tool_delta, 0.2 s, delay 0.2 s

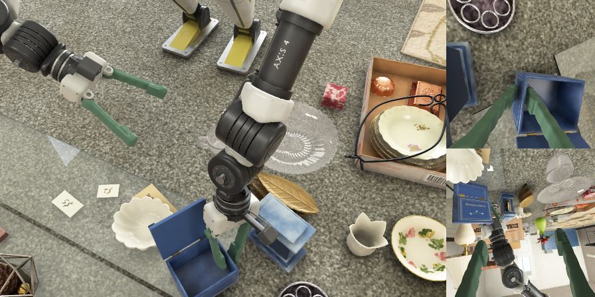R -160 557 505, 84 45 -29, 32 3 95, 124. L 1 755 280, -7 96 -28, -85 -20 -49, 14. Camera 810, -1 80 60, 100 1 0

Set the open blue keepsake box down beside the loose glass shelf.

L501502489500500500504
